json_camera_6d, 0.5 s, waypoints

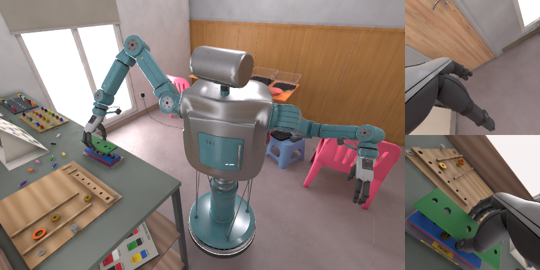R -517 36 988, -2 83 56, -52 47 -71, 52, tips 16 12 124, 24 79 126, 7 79 126. L 594 213 791, 2 83 56, 31 -53 79, 96, tips 15 12 123, 21 -106 124, 4 -106 125. Base. Camera 676, -1 -83 -56
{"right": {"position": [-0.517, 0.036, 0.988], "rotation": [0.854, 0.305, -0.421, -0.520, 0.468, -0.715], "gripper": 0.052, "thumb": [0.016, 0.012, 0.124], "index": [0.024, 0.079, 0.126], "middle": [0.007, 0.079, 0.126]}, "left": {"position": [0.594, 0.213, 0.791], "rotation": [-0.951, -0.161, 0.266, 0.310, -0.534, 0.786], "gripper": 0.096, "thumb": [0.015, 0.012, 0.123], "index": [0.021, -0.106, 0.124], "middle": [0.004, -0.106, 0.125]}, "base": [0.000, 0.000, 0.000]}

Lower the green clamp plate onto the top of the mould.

{"right": {"position": [-0.518, 0.043, 0.993], "rotation": [0.858, 0.302, -0.414, -0.512, 0.463, -0.723], "gripper": 0.038, "thumb": [0.017, 0.042, 0.118], "index": [0.023, 0.063, 0.122], "middle": [0.006, 0.064, 0.122]}, "left": {"position": [0.594, 0.213, 0.791], "rotation": [-0.951, -0.161, 0.265, 0.310, -0.534, 0.787], "gripper": 0.096, "thumb": [0.015, 0.012, 0.123], "index": [0.021, -0.106, 0.124], "middle": [0.004, -0.106, 0.125]}, "base": [0.000, 0.000, 0.000]}
